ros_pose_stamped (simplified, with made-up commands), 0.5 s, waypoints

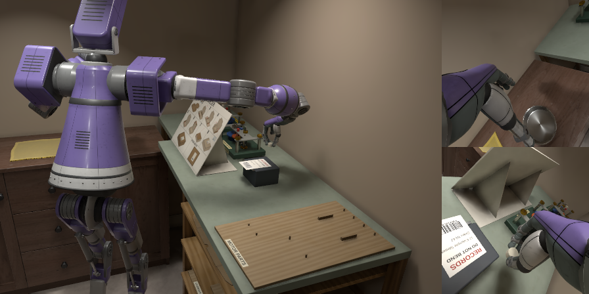R 260 -638 140, 1 0 -100, 64 77 1, 14, tips 15 30 124, 24 59 126, 6 59 125, -10 43 56. L 496 176 246, 0 0 -100, -100 0 0, 96, tips 15 12 123, 21 -106 124, 4 -106 125, -13 -107 122. Base. Camera -1188 -530 725, 92 7 -39, 9 -100 4
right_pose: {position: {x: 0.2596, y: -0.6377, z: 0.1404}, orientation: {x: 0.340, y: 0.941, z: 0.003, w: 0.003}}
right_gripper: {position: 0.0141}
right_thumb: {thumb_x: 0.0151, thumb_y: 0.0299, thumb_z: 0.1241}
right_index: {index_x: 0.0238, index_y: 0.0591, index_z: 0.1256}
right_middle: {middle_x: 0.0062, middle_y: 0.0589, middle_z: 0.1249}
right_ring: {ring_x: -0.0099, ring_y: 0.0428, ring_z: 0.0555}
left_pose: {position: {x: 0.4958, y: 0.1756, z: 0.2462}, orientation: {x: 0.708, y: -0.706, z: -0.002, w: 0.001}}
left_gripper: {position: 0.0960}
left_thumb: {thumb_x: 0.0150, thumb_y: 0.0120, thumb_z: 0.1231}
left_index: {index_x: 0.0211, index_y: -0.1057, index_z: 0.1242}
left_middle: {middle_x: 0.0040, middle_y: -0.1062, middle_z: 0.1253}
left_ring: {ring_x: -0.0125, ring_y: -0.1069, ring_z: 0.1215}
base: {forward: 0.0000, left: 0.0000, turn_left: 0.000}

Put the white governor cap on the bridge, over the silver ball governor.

right_pose: {position: {x: 0.2591, y: -0.6382, z: 0.1402}, orientation: {x: 0.340, y: 0.940, z: 0.002, w: 0.003}}
right_gripper: {position: 0.0002}
right_thumb: {thumb_x: 0.0169, thumb_y: 0.0439, thumb_z: 0.1201}
right_index: {index_x: 0.0221, index_y: 0.0501, index_z: 0.1225}
right_middle: {middle_x: 0.0060, middle_y: 0.0538, middle_z: 0.1228}
right_ring: {ring_x: -0.0099, ring_y: 0.0428, ring_z: 0.0554}
left_pose: {position: {x: 0.4957, y: 0.1750, z: 0.2462}, orientation: {x: 0.708, y: -0.707, z: -0.002, w: 0.001}}
base: {forward: 0.0019, left: 0.0053, turn_left: 0.249}
